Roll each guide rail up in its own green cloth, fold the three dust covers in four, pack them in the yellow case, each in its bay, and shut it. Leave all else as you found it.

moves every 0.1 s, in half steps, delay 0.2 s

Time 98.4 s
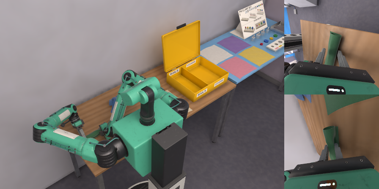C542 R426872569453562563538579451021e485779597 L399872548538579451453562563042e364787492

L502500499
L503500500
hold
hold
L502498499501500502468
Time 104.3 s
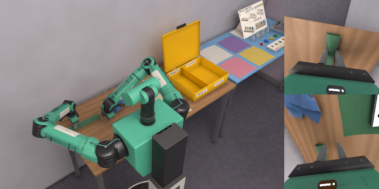C542 R438864592480594526556533424034e519768619 L377875578500600500441501581025e366779495

R569502524489500491500 L488504513
R573502526488500489497 L488504513
R576500529488500489500 L491504514
R577500530488500489500e574494512 L491504514
R583500534488500489500e580494509 L488504513
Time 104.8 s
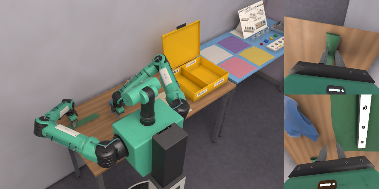C542 R457865599488598514559518421031e539768624 L374875581500600499441501581025e367780497

R584500535486500491500e586500507 L488504513
R587500538486502491500e585504503 L488504513
R590500538488500489500e584510498 L489504512
R570500531491500492500e570518497 L492504509
R533500513496500495500e534516499 L495504504
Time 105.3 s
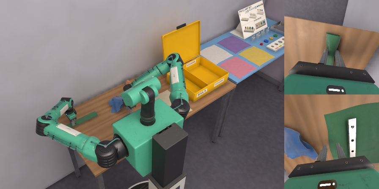C542 R481865610497600502560503420031e563768626 L372875585500600500441501581025e368782500

hold
hold
R499498498
hold
L502498499500500500500
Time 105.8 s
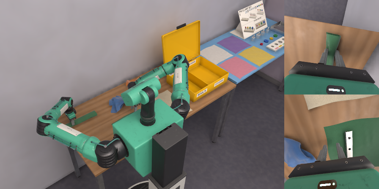C542 R485866612499600500560500420031e568770625 L371875586500600500441501581025e368782500

hold
hold
hold
L499500498500500500510
L499502498500500500508
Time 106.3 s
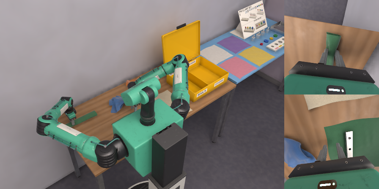C542 R485866612499600500560500420031e568769625 L371875586500600499441501581025e368782500

L497504497501498502505
hold
hold
hold
L502500499500500500506
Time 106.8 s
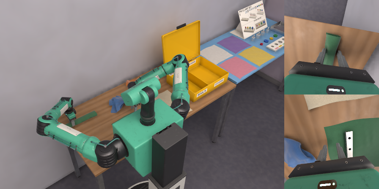C542 R485866612499600500560500420031e568769625 L371875586500600500441500580040e368782500

L502498499
hold
L500484497
L500470497500500500504
L500458497
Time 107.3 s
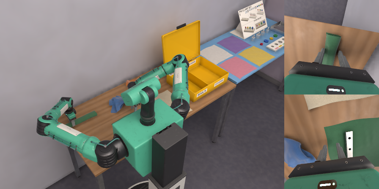C542 R485866612499600500560500420031e568769625 L371874586500600500441500580046e368782500

L503450497
L510450496e501474502
L520454496
L536458492500498500500
L550460490
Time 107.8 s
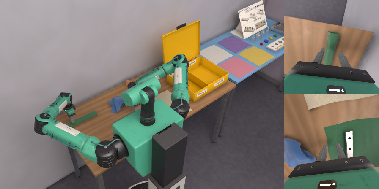C542 R485866612499600500560500420031e568769625 L373862585500600500441500580050e368775498

L564464488
L574464488e507472505
L553476488
L519490494
L503500497502498499500
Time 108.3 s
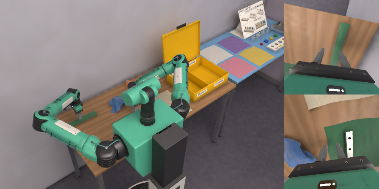C542 R485866612499600500560500420031e568769625 L389853583499600500440500580050e368767497

hold
L500498497500500500500
L503498497500500500497
L527498497
L557500498
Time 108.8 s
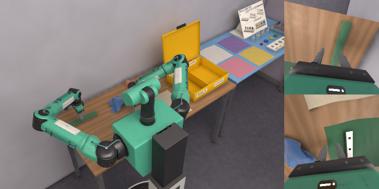C542 R485866612499600500560500420031e568769625 L389853583500600500439499579047e368767497

L571500499e517494528
L575500498500502500496e519494531
L572502497e519498531
L569504500500500500497e521498532
L568504501
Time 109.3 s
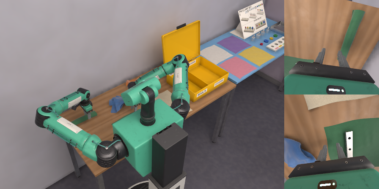C542 R485866612499600500560500420031e568770625 L407854583499600500440499580043e372766503

L568506501
L565506501
L564506503499500498495
L562508504e527506537
L561508505e529504536
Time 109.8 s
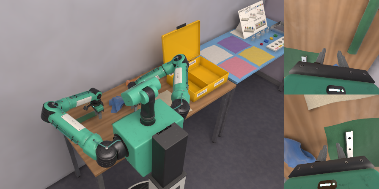C542 R485866612499600500560500420031e568770625 L427856584499600500440500580035e378766512

L561510505e529510536
L558514508502500499497e528514534
L555516508e532514536
L555520508e535514536
L553524509
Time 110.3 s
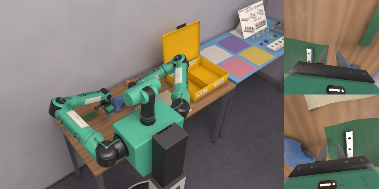C542 R485866612499600500560500420031e568769625 L444860587500600500439500580032e386768522

L553528509500502500496
L550530509
L546530510
L529520506
L511506501
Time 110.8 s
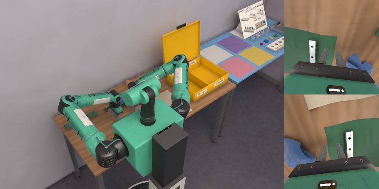C542 R485866612499600500560500420031e568770625 L457868590500600500440500580028e396774531

hold
hold
L500498497
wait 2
L499498496
L498498494
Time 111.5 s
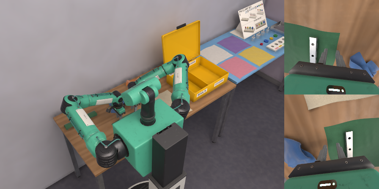C542 R485866612499600500560500420031e568770625 L458869591500600500440500580028e397775532

hold
hold
hold
R499510498500500500497 L502508499
R499522498 L500518500
R499528498 L500524500
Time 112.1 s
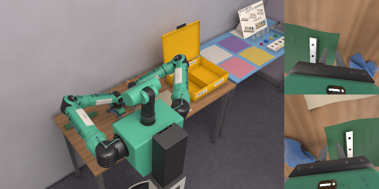C542 R485866612499600500560501420031e568770625 L458869590500600500440500580028e397775532

R498528501502500499500 L499522498e504516505
R499528498 L499520498e508512506
R497524497502498499500e483512502 L500518500e502514506
R499514498 L502512499e501510502
R499502498500500500500
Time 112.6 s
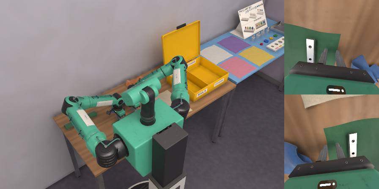C542 R485875612500600500560500420028e564774626 L458876591500600500440500580028e398779533

hold
hold
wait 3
R497496497
hold
hold
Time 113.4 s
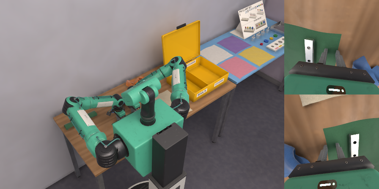C542 R485875612500600500560500420028e564774626 L458877591500600500440500580028e398779534

hold
R500500497
R500502497 L499502498
R500504497 L499504498
R500504497 L500504497499500498500
R500504497 L500504497
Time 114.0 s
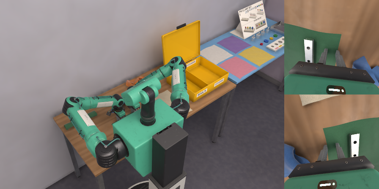C542 R484876612500600500560500420028e563775626 L458877591500600500440500580028e399779534

R500504497 L500504497
hold
L500506497
R502504496500500500493 L502504496500500500494
L502504493
R503504495500500500494 L502504493500500500492
